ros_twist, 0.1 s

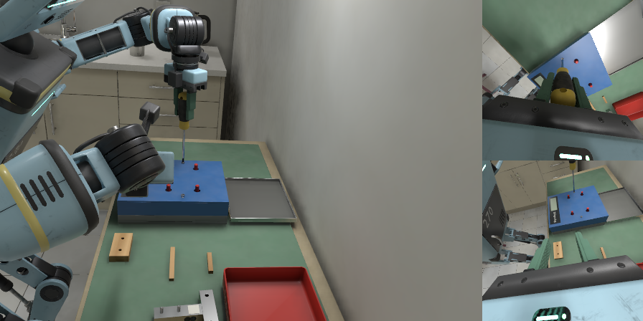R 409 -262 1037, 0 83 -56, 100 0 1, 48. L 488 98 1029, 1 -1 -100, 67 -74 1, 33. Base. Camera 463 -920 1393, 17 89 -43, 99 -14 9

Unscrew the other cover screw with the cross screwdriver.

right_twist: {linear: {x: 0.000, y: 0.000, z: 0.000}, angular: {x: 0.00, y: 0.00, z: 0.00}}
right_gripper: {position: 0.048}
left_twist: {linear: {x: 0.002, y: 0.007, z: 0.001}, angular: {x: -0.07, y: -0.08, z: 2.21}}
left_gripper: {position: 0.000}
cmd_vel: {linear: {x: 0.000, y: 0.000}, angular: {z: 0.00}}
